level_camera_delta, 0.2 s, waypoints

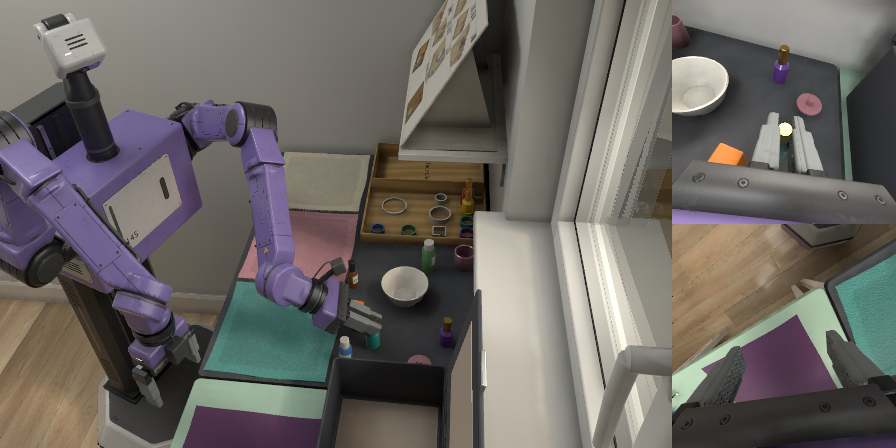R -355 940 689, 0 100 0, 49 0 87, 94. L 6 993 835, 83 56 -6, -7 0 -100, 15. Base. Camera 1829, -5 66 75, 100 7 0

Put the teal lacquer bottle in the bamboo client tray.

R500500500 L500466503500500500497 B500500500
